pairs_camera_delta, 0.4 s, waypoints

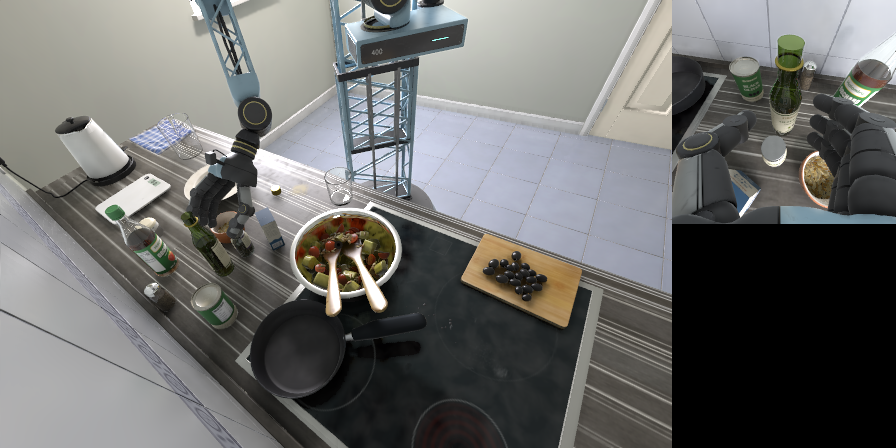R -291 -3 740, -32 95 -3, -87 -28 41, 74, tips 0 -50 176, 30 46 178, 0 47 178, -30 47 178. Camera 635, -13 -67 -73

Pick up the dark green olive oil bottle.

position x=-15 y=+44 z=-2 rotation rx=-0.1 ry=+0.0 rz=+0.1 grip=-10 thumb thumb_x=+0 thumb_y=+9 thumb_z=-1 index index_x=+0 index_y=-7 index_z=+0 middle middle_x=+0 middle_y=-5 middle_z=+0 ring ring_x=+0 ring_y=-5 ring_z=+0
